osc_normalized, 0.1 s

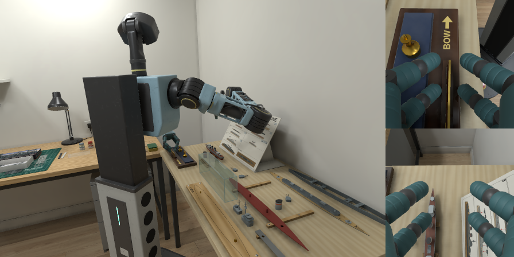R 559 -140 251, 51 58 -64, 75 -66 0, 39, tips 19 -28 131, 19 27 131, -19 28 131, -19 -28 131. L 371 94 68, -50 -58 -64, -76 65 -1, 18, tips 19 17 131, 19 -17 131, -19 -17 131, -19 17 131. Base. Camera -670 -658 537, 83 48 -27, 49 -87 -6

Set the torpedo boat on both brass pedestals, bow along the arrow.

[0.000, 0.000, 0.000, 0.000, 0.000, 0.000, 0.30, 0.000, 0.000, 0.000, 0.000, 0.000, 0.000, 0.000, 0.000, 0.000, 0.000, 0.000, 0.000, 0.000, 0.001, 0.004, 0.000, 0.000, 0.000, 0.65, 0.000, 0.000, 0.000, 0.000, 0.000, 0.000, 0.000, 0.000, 0.000, 0.000, 0.000, 0.000, 0.000, 0.000, 0.000]
